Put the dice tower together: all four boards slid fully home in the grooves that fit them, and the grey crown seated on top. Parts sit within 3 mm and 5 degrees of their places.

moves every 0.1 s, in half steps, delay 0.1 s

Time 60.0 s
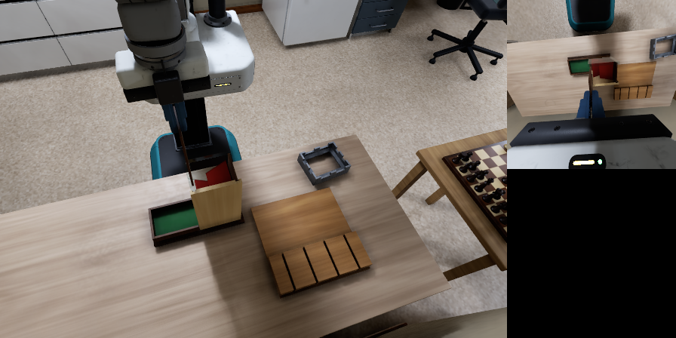C558 R475593325503600494595499530003e455496411

hold
hold
hold
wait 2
R502506500
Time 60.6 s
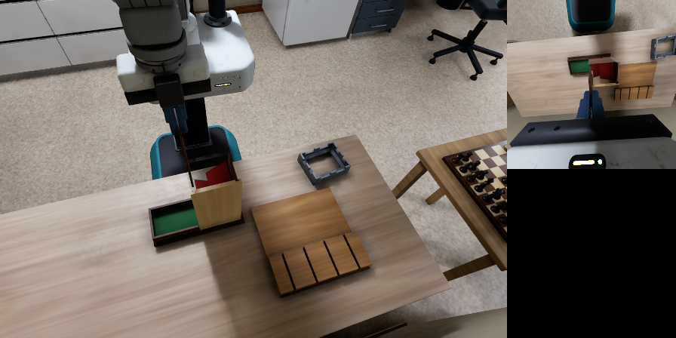C558 R475594325503600494595499530003e455496411

R501512498
R501514498
R500512498
R499510502
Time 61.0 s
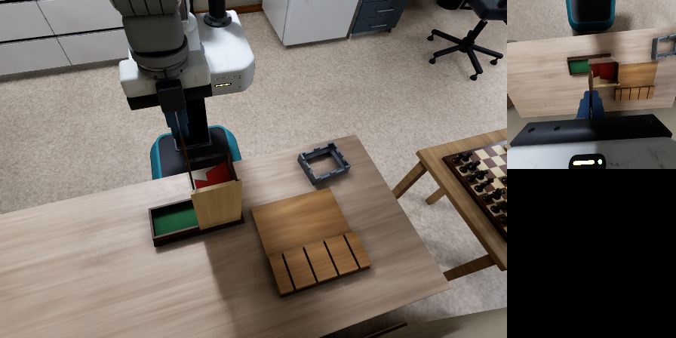C558 R475596325502600494595499530003e455496410

R499508504
R499508504
R500508502
R501512496504500501500
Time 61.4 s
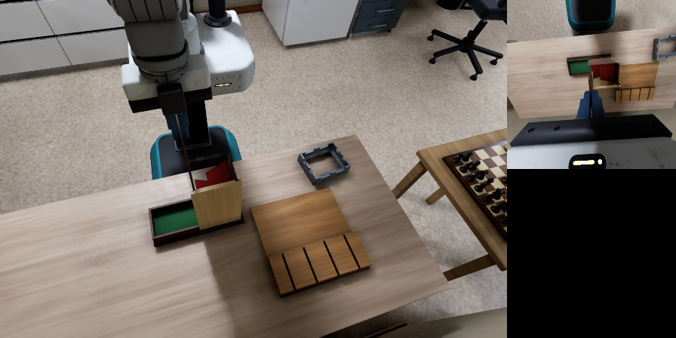C558 R475598325503600494595499530003e455496409

R502514491509500502500
R504522489511500504500
R504528489509500502500
R503544493
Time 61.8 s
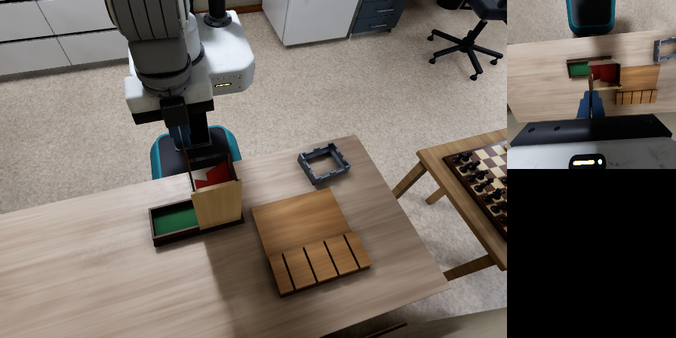C558 R475602324501600499595499530003e456498405

R500560498502500500500
R500578502
R500586502
R500588500
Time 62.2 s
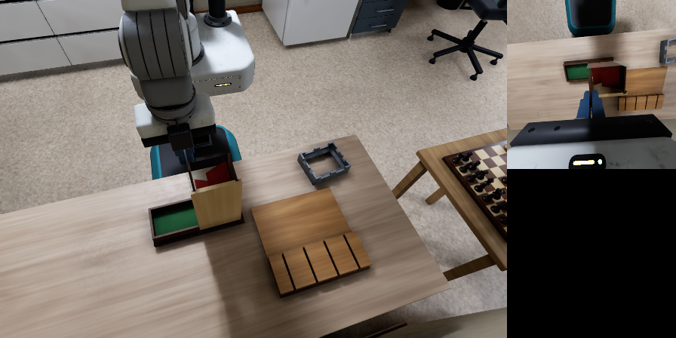C558 R476615323501600501595499530003e458500397

R500582500
R500566502
R500546502
R500524502
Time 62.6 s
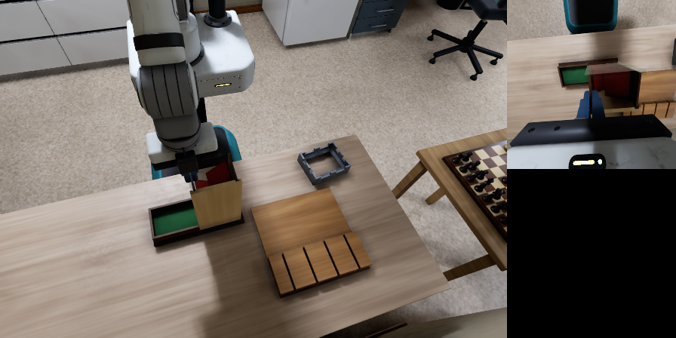C558 R476630323501600501595499530003e460505387

hold
hold
R500500500500500500519
hold
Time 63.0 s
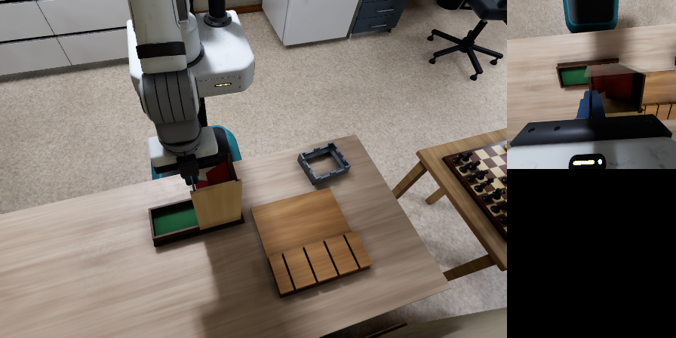C558 R476632323501600500595499530003e461506385

hold
hold
hold
hold
